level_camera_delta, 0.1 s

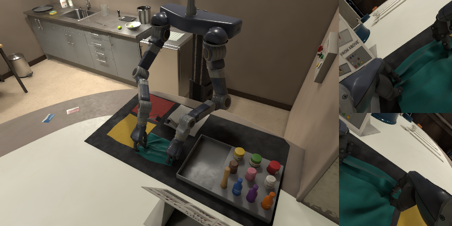R -196 974 793, 8 99 -7, -48 -2 -88, 22, tips 16 27 123, 22 43 123, 7 84 125, -10 43 56, -22 42 51. L -33 974 707, -10 99 5, 54 1 84, 23, tips 15 -19 124, 22 -43 123, 6 -72 124, -10 -43 56, -22 -42 51. Base. Camera 989, -3 67 74, 100 4 0

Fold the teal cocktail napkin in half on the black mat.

R501506502501500499496t500501500i500501501m500495500r499500500l501499501 L500504500500500500482t501494499i500499500m500501500r500500500l500500500
